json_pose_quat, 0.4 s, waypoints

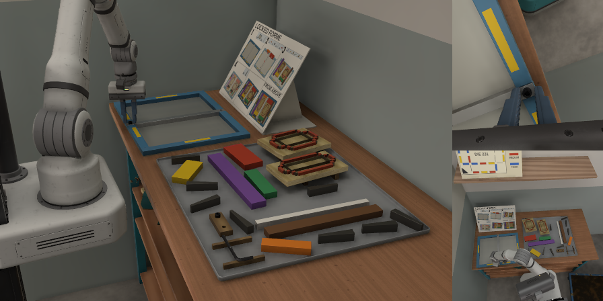R 301 411 35, -1 -1 -100, -94 33 0, 19. Base. Camera -35 -1199 692, 35 83 -43, 92 -39 -1
{"arm": {"position": [0.301, 0.411, 0.035], "rotation": [0.006, 0.579, -0.815, 0.002], "gripper": 0.019}, "base": [0.000, 0.000, 0.000]}

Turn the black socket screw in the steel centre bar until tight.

{"arm": {"position": [0.302, 0.412, 0.035], "rotation": [0.005, 0.739, -0.673, -0.001]}}
